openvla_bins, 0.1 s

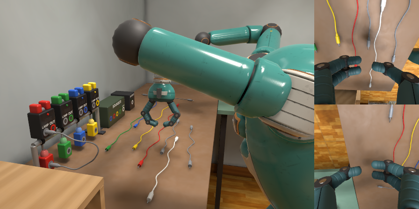R 211 -76 1204, 2 90 43, -97 -8 23, 19, tips 0 -18 130, 12 17 130, -12 17 130. L 12 75 837, -4 99 13, 97 7 -24, 19, tips 0 19 130, 12 -18 130, -12 -18 130. Base. Camera 414, 0 -96 -29

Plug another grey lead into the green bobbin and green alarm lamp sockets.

123 133 126 128 128 128 37 128 128 128 128 128 128 128 128 128 128 130 129 128 128 128 39 128 128 128 128 128 128 128 128 128 128 128 128
